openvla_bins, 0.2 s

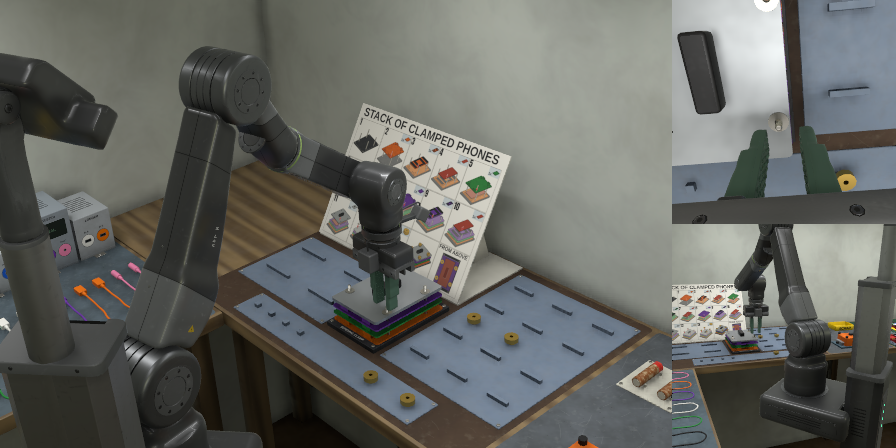R 88 134 1738, 7 88 47, 64 32 -69, 24. Camera 1038, -7 -88 -47

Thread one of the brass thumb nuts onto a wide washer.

121 133 106 128 128 128 81
